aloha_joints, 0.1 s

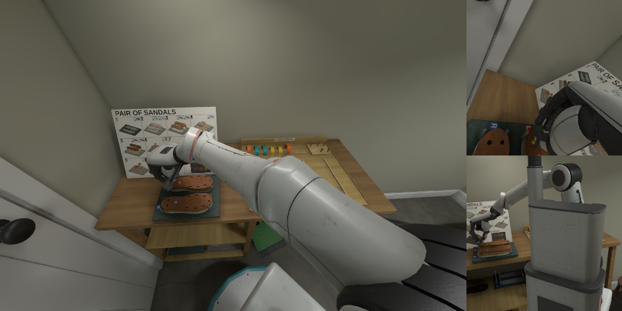R joints -79 11 104 37 34 -71, 86 649 882, -5 18 -98, -29 94 18, 10, tips 22 52 176, 34 83 178, 9 84 178, -14 57 94, -30 55 85. Torso joints 321. Base. Head 43 46. Camera -2 213 1389, 51 47 -72, 68 -73 0
[-1.371, 0.187, 1.816, 0.646, 0.591, -1.237, 0.08, 0.022, 0.052, 0.176, 0.034, 0.083, 0.178, 0.009, 0.084, 0.178, -0.014, 0.057, 0.094, -0.030, 0.055, 0.085, 0.321, 0.000, 0.000, 0.000, 0.750, 0.804]

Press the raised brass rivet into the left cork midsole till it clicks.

[-1.373, 0.190, 1.827, 0.664, 0.580, -1.252, 0.13, 0.021, 0.044, 0.178, 0.034, 0.083, 0.178, 0.009, 0.084, 0.178, -0.014, 0.057, 0.093, -0.029, 0.055, 0.085, 0.321, 0.000, 0.000, 0.000, 0.749, 0.804]
